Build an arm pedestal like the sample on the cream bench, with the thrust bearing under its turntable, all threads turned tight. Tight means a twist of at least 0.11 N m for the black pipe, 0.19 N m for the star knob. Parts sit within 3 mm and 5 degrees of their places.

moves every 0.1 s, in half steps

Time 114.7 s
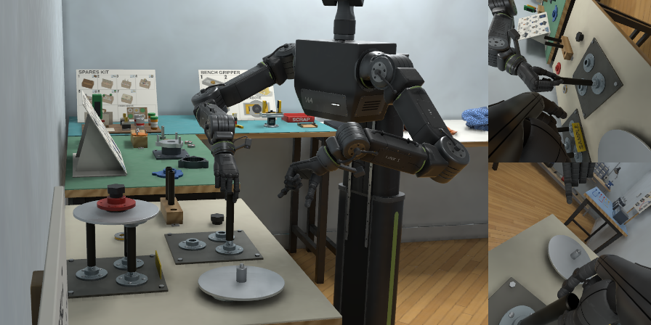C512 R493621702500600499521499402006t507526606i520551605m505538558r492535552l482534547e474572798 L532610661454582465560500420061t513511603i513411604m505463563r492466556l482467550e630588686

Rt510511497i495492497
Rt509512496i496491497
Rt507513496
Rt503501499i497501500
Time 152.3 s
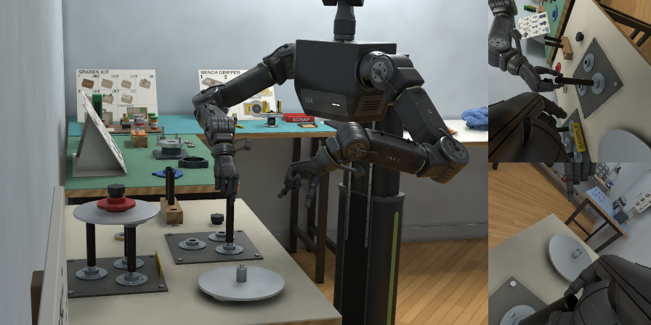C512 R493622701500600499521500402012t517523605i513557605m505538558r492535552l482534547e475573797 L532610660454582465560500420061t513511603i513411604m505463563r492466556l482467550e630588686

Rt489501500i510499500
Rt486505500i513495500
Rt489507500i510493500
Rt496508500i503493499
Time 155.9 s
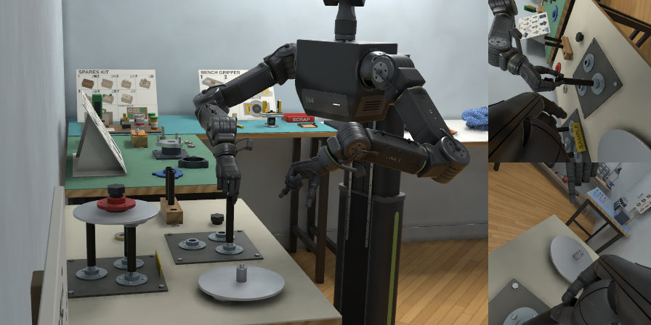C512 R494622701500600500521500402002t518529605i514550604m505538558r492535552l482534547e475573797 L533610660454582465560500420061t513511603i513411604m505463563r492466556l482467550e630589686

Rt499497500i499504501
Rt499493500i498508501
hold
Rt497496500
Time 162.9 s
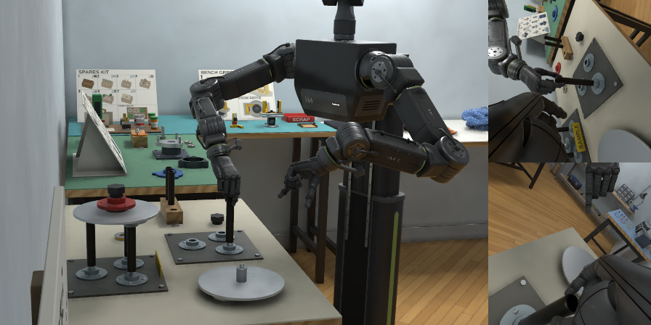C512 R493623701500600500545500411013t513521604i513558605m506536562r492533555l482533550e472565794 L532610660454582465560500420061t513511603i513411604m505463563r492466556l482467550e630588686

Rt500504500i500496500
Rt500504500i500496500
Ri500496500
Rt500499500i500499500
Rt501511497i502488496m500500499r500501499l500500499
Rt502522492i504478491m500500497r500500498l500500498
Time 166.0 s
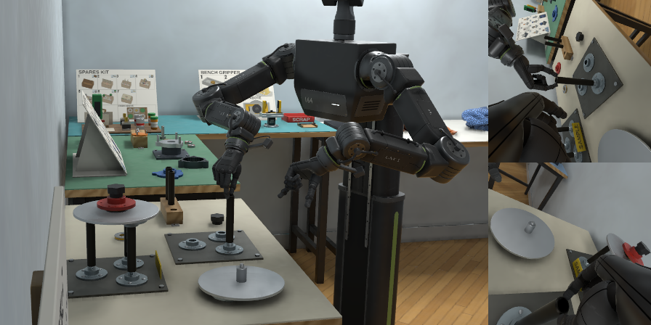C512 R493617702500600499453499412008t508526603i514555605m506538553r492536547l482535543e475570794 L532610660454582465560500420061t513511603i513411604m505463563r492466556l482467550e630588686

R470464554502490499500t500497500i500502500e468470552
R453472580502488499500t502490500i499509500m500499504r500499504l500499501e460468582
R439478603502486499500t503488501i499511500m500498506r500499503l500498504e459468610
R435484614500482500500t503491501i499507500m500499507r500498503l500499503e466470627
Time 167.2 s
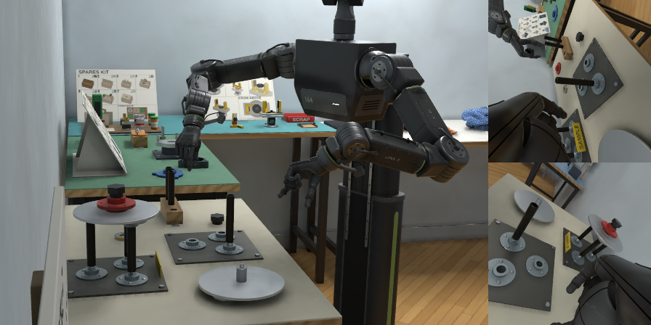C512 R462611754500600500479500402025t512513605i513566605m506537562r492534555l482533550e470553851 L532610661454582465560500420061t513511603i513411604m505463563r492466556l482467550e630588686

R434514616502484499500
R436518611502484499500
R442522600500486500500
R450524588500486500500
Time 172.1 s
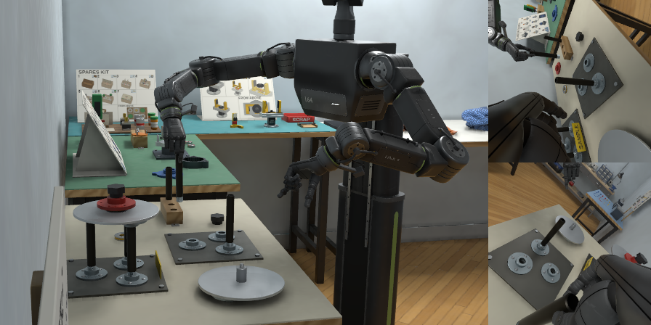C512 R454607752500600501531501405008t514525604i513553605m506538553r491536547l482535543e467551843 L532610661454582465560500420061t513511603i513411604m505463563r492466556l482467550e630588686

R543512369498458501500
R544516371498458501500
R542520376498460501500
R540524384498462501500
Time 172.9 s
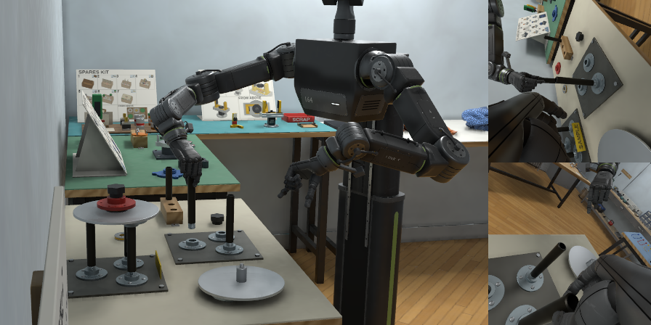C512 R466615712500600501569500428008t514525604i513553605m506538553r491536547l482535542e469559797 L532610660454582465560500420061t513511603i513411604m505463563r492466556l482467550e630588686

R510530476498488501500t501517494i503482493
R503518492
hold
hold
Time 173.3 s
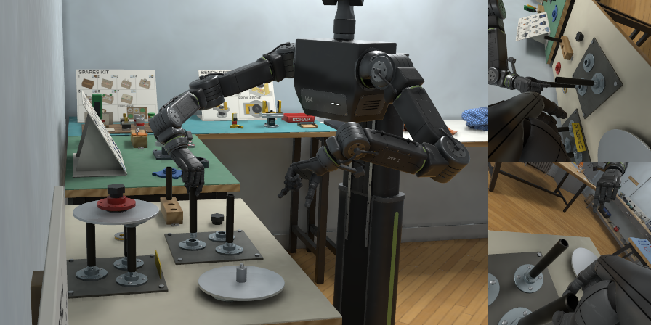C512 R467619709500600500573500432008t514525604i514553605m506538553r491536547l482535542e472562791 L532610660454582465560500420061t513511603i513411604m505463563r492466556l482467550e630588686

hold
hold
hold
hold
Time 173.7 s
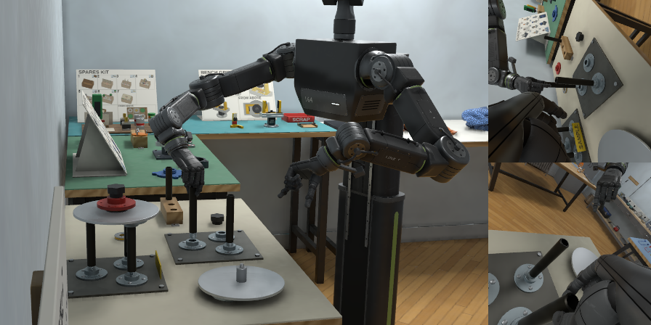C512 R467619709500600500573500432008t513525604i514553605m506538553r491536547l482535542e472562791 L532610660454582465560500420061t513511603i513411604m505463563r492466556l482467550e630588686

R500496504
hold
R500496504
hold
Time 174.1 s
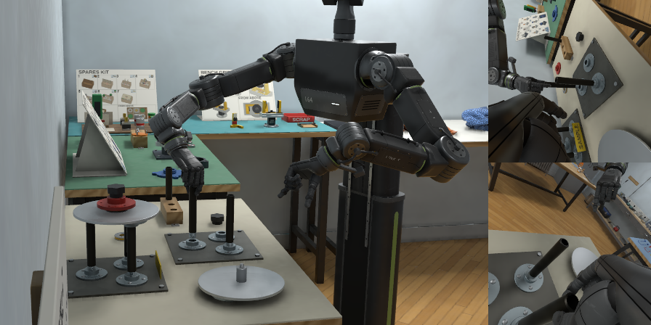C512 R467619709500600500573500432008t513525604i514553605m506538553r491536547l482535542e472562792 L532610660454582465560500420061t513511603i513411604m505463563r492466556l482467550e630588686

hold
R500502504498500501500
R500506504494500500500
R500510504
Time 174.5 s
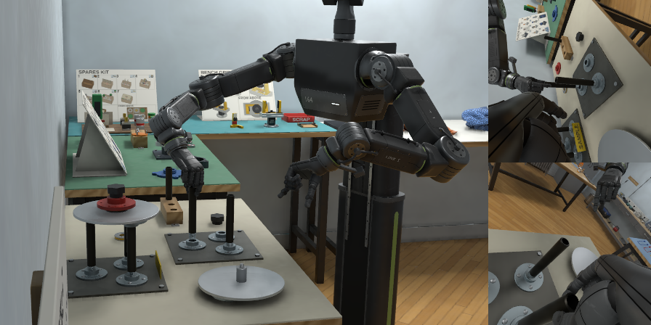C512 R467619709500600499573499432008t513525604i514553605m506538553r491536547l482535542e472562792 L532610660454582465560500420061t513511603i513411604m505463563r492466556l482467550e630588686

R500510504
R502506504502500499500
R502502504504508500500
R502500504506544500500t503517495
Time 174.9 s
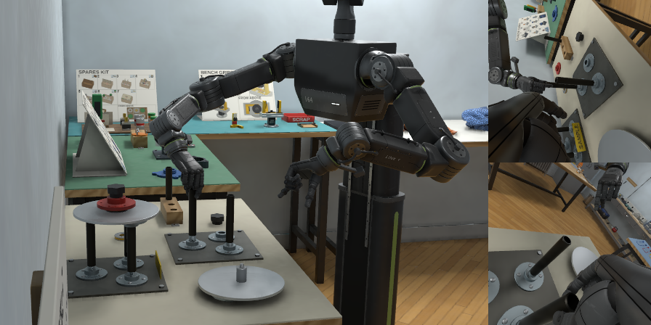C512 R467621709500600499572499431007t513525604i514553605m506538553r491536547l482535542e473563792 L532610660454582465560500420061t513511603i513411604m505463563r492466556l482467550e630588686

R500500504504584500500e472484562
R500500506501612502500
R500500506498616501500
R502500506495588498500
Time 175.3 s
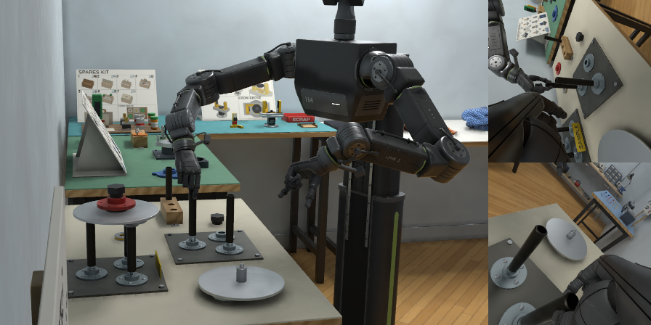C512 R467621709499600502524503403007t514526604i515554605m506538553r491536547l482535542e468559802 L532610661454582465560500420061t513511603i513411604m505463563r492466556l482467550e630588686

hold
hold
hold
hold
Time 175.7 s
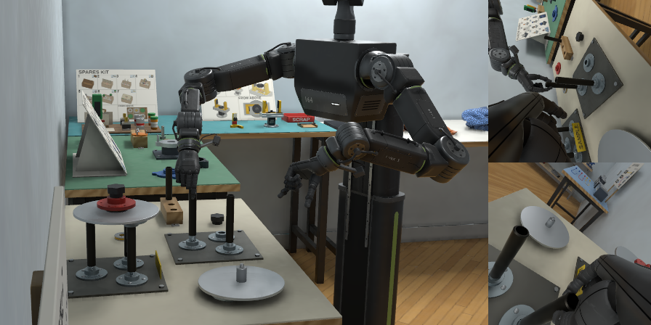C512 R467621709500600500504500400007t514526604i515554605m506538553r491536547l482535542e467557804 L532610660454582465560500420061t513511603i513411604m505463563r492466556l482467550e630588686

hold
R502500504t501506498i501494498m500500501r500500501l500500501
Rt500497500i500503500m500500502
Rt499495500i501504500r500499502l500499502
Rt495497500i504502500m500500502
Rt490501500i509499500m500500502r500500502
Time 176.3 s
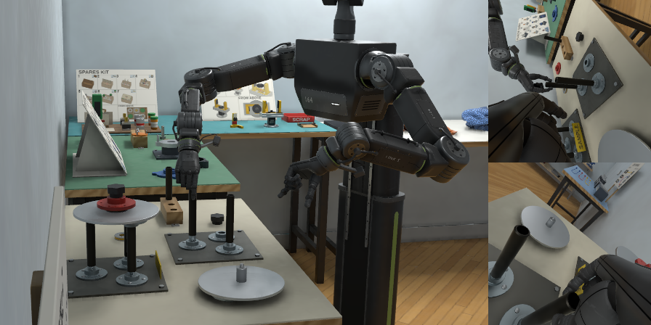C512 R467621709500600500504500400013t512522604i516557605m506538555r491535549l481534544e467557804 L532610661454582465560500420061t513511603i513411604m505463563r492466556l482467550e630588686

Rt488505500i511495500l501500501
Rt491507500i508494500r500500501
Rt498507500i502493499m500500501l501500501
Rt505509499i496491498r500500501l500500501
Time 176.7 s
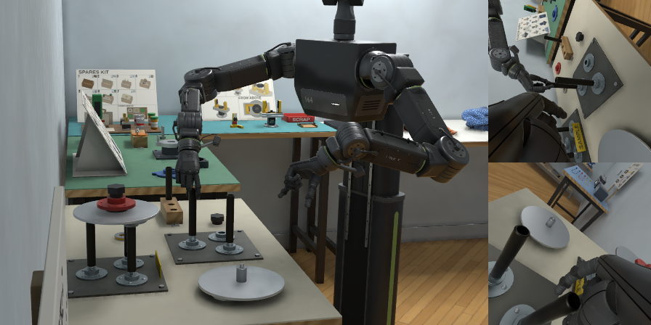C512 R467621709500600500504500400004t500528605i527551605m506538557r492535550l482534545e467557804 L532610660454582465560500420061t513511603i513411604m505463563r492466556l482467550e630588686

Rt509510499i494490498m500500501
Rt509506499
Rt509506499i495493498m500500501
Rt509506499
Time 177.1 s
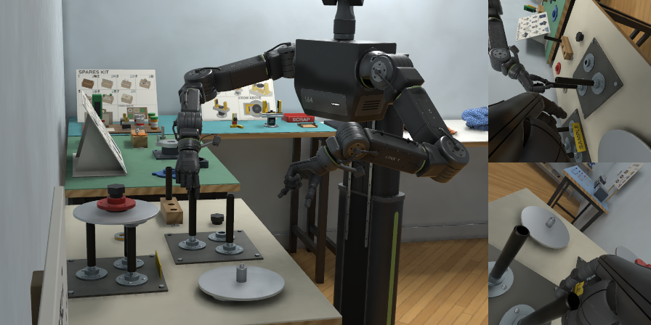C512 R467621709500600500504500400001t503530604i524549606m506538558r492535551l482534546e467557804 L532610661454582465560500420061t513511603i513411604m505463563r492466556l482467550e630588686

Rt510507498i495493496
Rt510507498i494493497r500499501
Rt511508497i494493496
Rt511509497i494491497
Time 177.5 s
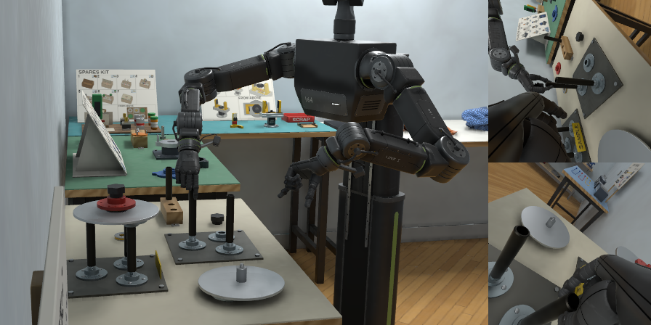C512 R467621709500600500504500400006t508527605i519553606m506538558r492534552l482534546e467557804 L532610660454582465560500420061t513511603i513411604m505463563r492466556l482467550e630588686

Rt510510497l501500501
Ri497489497
Rt504500500i497500500
Rt502497500i498503500
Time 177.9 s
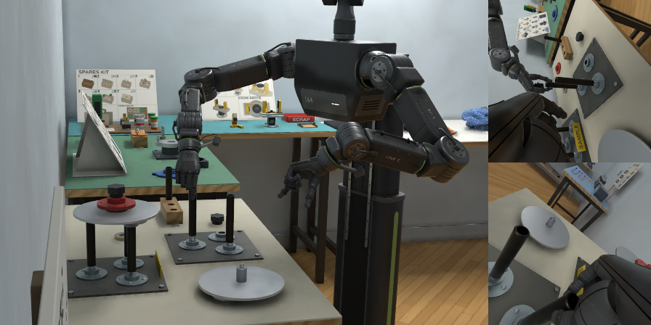C512 R467621709500600500504500400008t515525605i513555606m506538558r492534552l482534547e467557804 L532610660454582465560500420061t513511603i513411604m505463563r492466556l482467550e630588686

Rt501496499i499504499
Rt498497499i503502499
Rt491499500i508500500
Rt486503500i513496500
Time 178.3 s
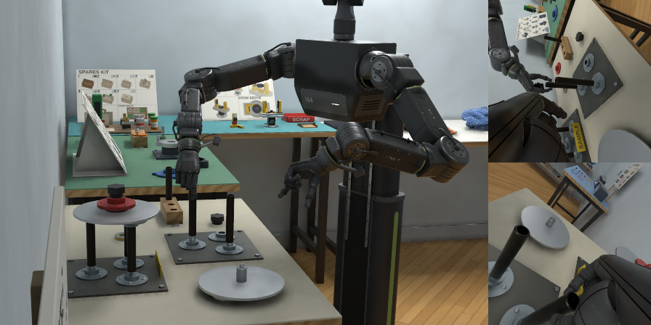C512 R467621709500600500504500400013t513522604i516558605m506538558r492534552l482534547e467557804 L532610661454582465560500420061t513511603i513411604m505463563r492466556l482467550e630588686

Rt486507500i512494500
Rt493508500i506493500
Rt502509500i499492499
Rt508510499i494490498
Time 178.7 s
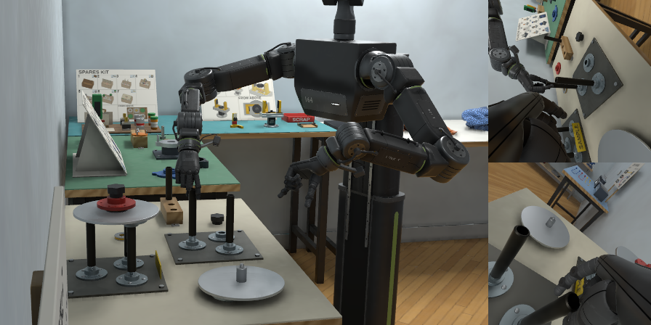C512 R467621709500600500504500400002t501530605i526550605m506538558r492534552l482534547e467557804 L532610660454582465560500420061t513511603i513411604m505463563r492466556l482467550e630588686

Rt509510498i494490497
Rt509506499i495493498
Rt509506499
Rt510506499i495493497
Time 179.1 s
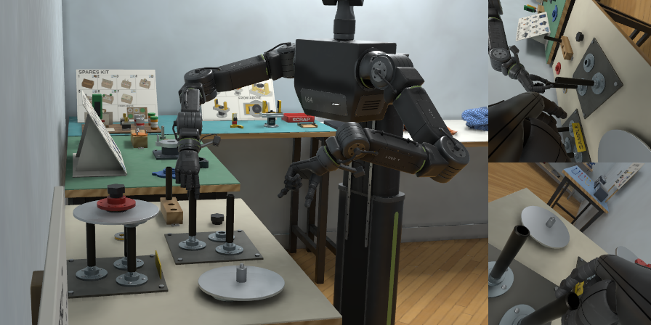C512 R467621709500600500504500400001t503530605i524550606m506538558r492534552l482534547e467557804 L532610661454582465560500420061t513511603i513411604m505463563r492466556l482467550e630588686

Rt510507498i494493497
Rt511508497i494493496
Rt511509497i494492497
Rt510510497i495490497
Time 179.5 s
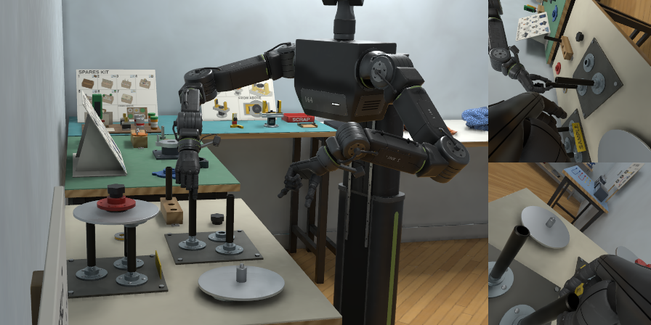C512 R467621709500600500504500400007t509526605i518553606m506538558r492534552l482534547e467558804 L532610660454582465560500420061t513511603i513411604m505463563r492466556l482467550e630588686

Rt509511497
hold
Rt503498499i498501499
Rt502496499i498504499
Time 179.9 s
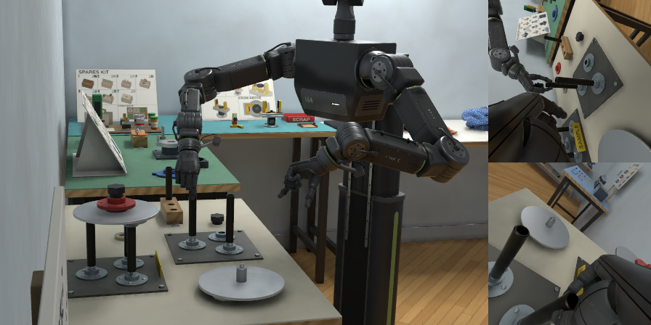C512 R467621709500600500504500400009t515525605i513555606m506538558r492534552l482534547e467557804 L532610660454582465560500420061t513511603i513411604m505463563r492466556l482467550e630588686

Rt500496499i500504499
Rt494498500i506502500
Rt488502500i512498500
Rt486506500i513494500
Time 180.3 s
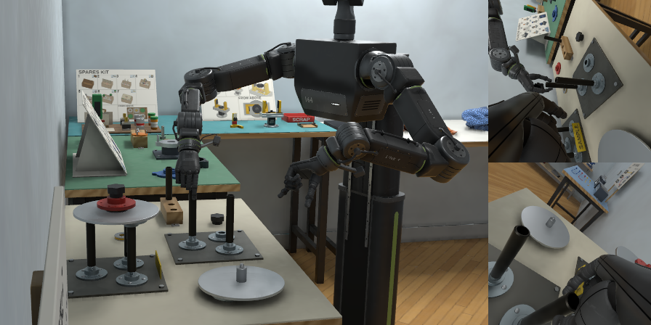C512 R467621709500600500504500400013t509522604i519558605m506538558r492534552l482534547e467557804 L532610661454582465560500420061t513511603i513411604m505463563r492466556l482467550e630588686

Rt491507500i509493500
Rt499508500i502492500
Rt506510499i496490498
Rt508510499i493489497
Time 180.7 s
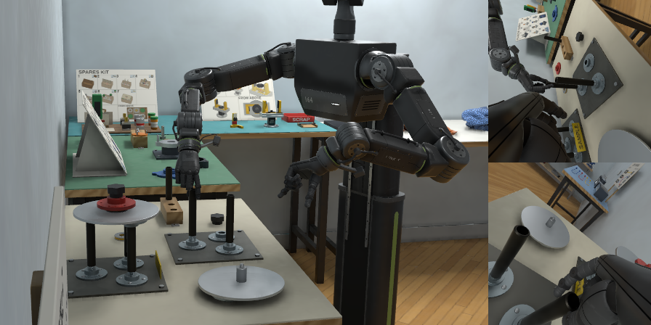C512 R467621709500600500504500400001t502530605i526548605m506538558r492534552l482534547e467557804 L532610661454582465560500420061t513511603i513411604m505463563r492466556l482467550e630588686

Rt509506500i495493498
Rt509506499i495494498
Ri495494497
Rt510507498i494493497
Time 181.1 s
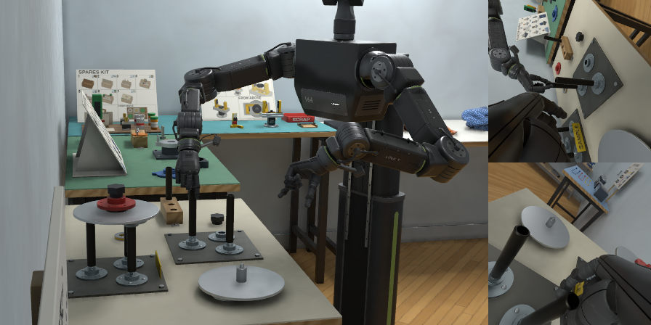C512 R467621709500600500504500400002t504529605i523550606m506538558r492534552l482534547e467557804 L532610661454582465560500420061t513511603i513411604m505463563r492466556l482467550e630588686

Rt510508497i494493496
Rt510509497i494492497
Rt510510497i495491497
Ri496490497
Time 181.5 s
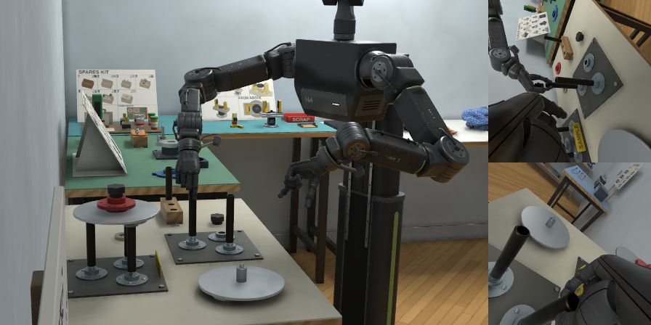C512 R467621709500600500504500400007t510526605i517554606m506538558r492534552l482534547e467557804 L532610660454582465560500420061t513511603i513411604m505463563r492466556l482467550e630588686

Rt507511496
Rt503500499i497500499
Rt503496499i498503499
Rt502496500i499504500
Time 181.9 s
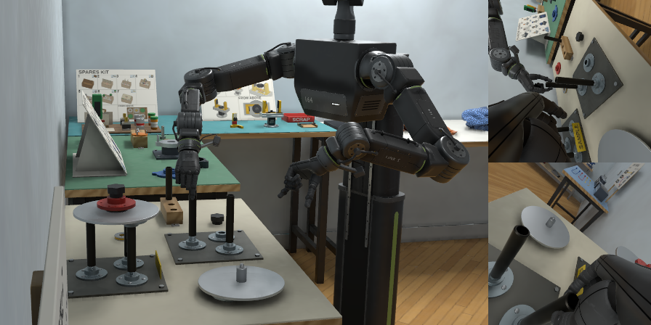C512 R467621709500600500504500400010t515524604i513556605m506538558r492534552l482534547e467557804 L532610660454582465560500420061t513511603i513411604m505463563r492466556l482467550e630588686

Rt497497500i504502500
Rt490500500i510500500
Rt485504500i513496500
Rt487507500i511494500
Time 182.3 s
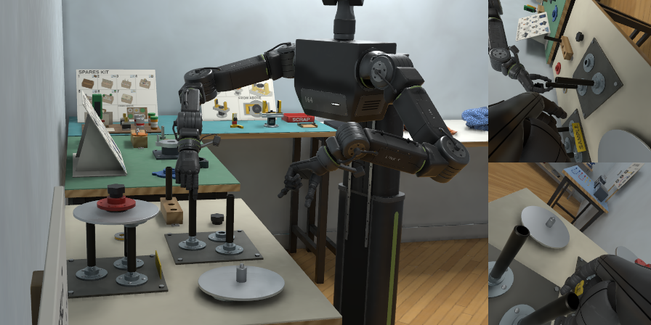C512 R467621709500600500504500400012t506523605i522557606m506538558r492534552l482534547e467557804 L532610661454582465560500420061t513511603i513411604m505463563r492466556l482467550e630588686

Rt495508500i505493500
Rt504510499i498491498
Rt508511498i493489497
Rt509507499i494492498
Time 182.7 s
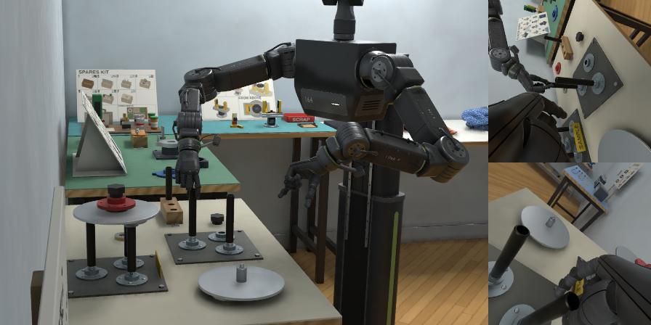C512 R467621709500600500504500400000t502531604i525549605m506538558r492534552l482534547e467557804 L532610661454582465560500420061t513511603i513411604m505463563r492466556l482467550e630588686

Rt509506499
Rt509506499i495493498
R501500502t510507498i495493497
Rt510507498i494493497
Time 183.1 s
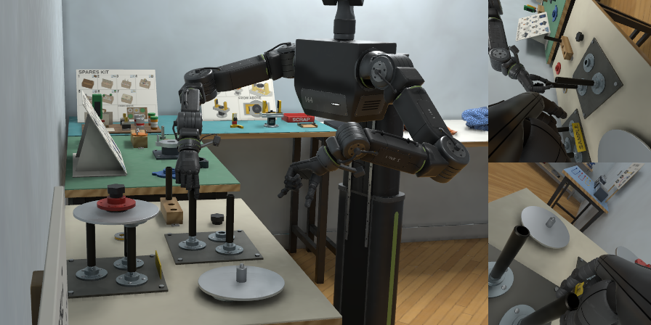C512 R467621709500600500504500400003t505528605i523550606m506538558r492534552l482534547e467557804 L532610660454582465560500420061t513511603i513411604m505463563r492466556l482467550e630588686

Rt510508497i494493496
Rt510509497i494492497
Rt509511497
Rt508511497i497490497
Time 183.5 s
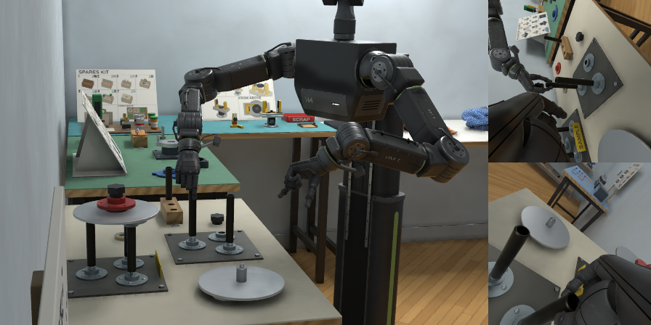C512 R467621709500600500504500400008t512525605i515554606m506538558r492534552l482534547e467558804 L532610660454582465560500420061t513511603i513411604m505463563r492466556l482467550e630588686

Rt504501500i497500500
Rt503498500i498502500
Rt502496499i499504499
Rt499497499i502503499
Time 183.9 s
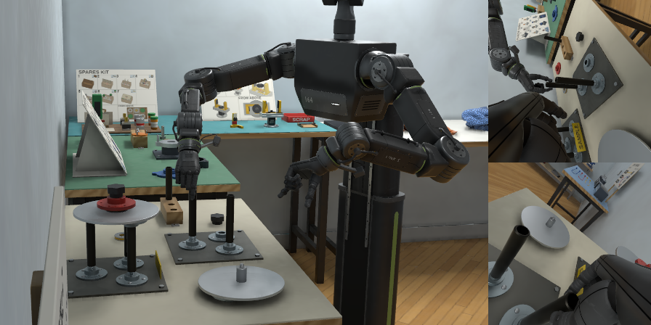C512 R467621709500600500504500400011t516523605i512557606m506538558r492534552l482534547e467558804 L532610660454582465560500420061t513511603i513411604m505463563r492466556l482467550e630588686

Rt492499500i507501500
Rt487503500i512497500
Rt486506500i513494500
Rt492507500i507493500
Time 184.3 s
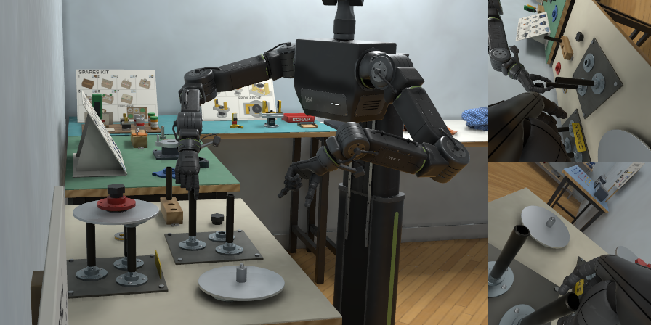C512 R467621709500600500504500400009t503524605i525555605m506538558r492534552l482534547e467558804 L532610660454582465560500420061t513511603i513411604m505463563r492466556l482467550e630588686

Rt500508499i500492499
Rt507510499i495490498
Rt509510498i494490497
Rt509506499i495493498
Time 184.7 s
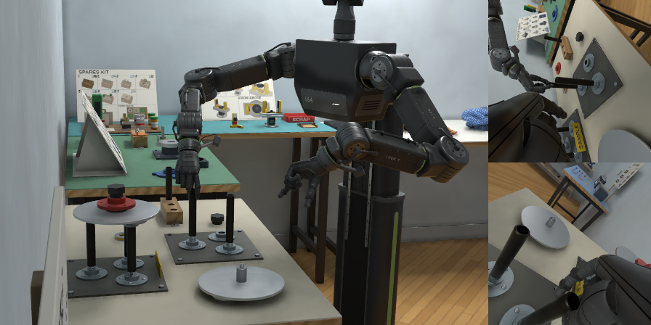C512 R467621709500600500504500400000t503530604i525549605m506538558r492534552l482534547e467558804 L532610661454582465560500420061t513511603i513411604m505463563r492466556l482467550e630588686

Rt509506499
Rt510506499i495493498
Rt510507498i494493497
Rt510508497i493493496
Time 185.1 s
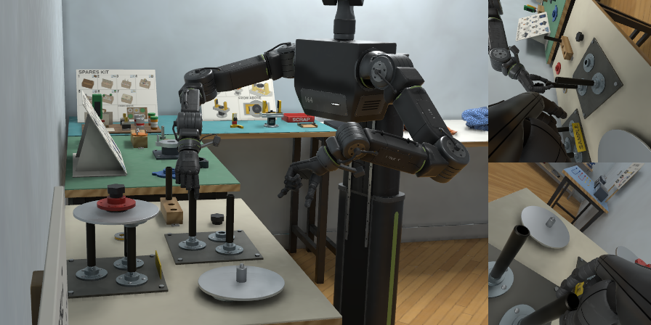C512 R467621709500600500504500400004t506528605i522551606m506538558r492534552l482534547e467558804 L532610660454582465560500420061t513511603i513411604m505463563r492466556l482467550e630588686

Rt510509497i494492496
Rt510510497i495491497
hold
Rt507512496i498489497
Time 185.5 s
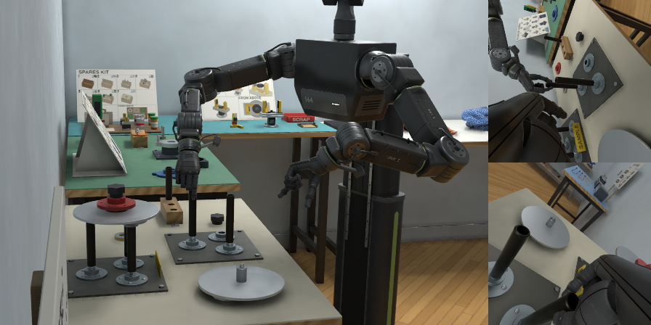C512 R467621709500600500504500400008t513526605i515554606m506538558r492534552l482534547e467558804 L532610660454582465560500420061t513511603i513411604m505463563r492466556l482467550e630588686

Rt503499500i498501500
Rt502496500i498504500
Rt500496500i500504500
Rt495497499i505502499
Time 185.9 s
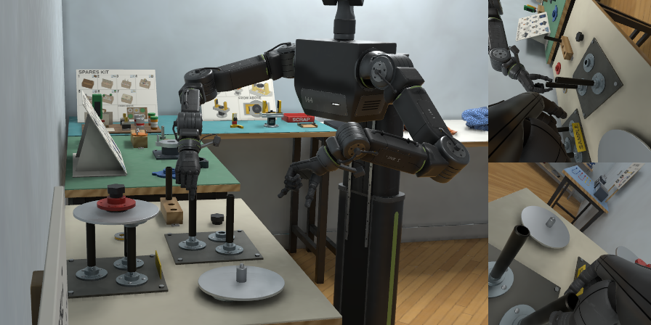C512 R467621709500600500504500400012t516523605i512558606m506538558r492534552l482534547e467558804 L532610660454582465560500420061t513511603i513411604m505463563r492466556l482467550e630588686

Rt489501500i511499500
Rt485505500i513495500
Rt489507500i510493500
Rt497508499i503492499
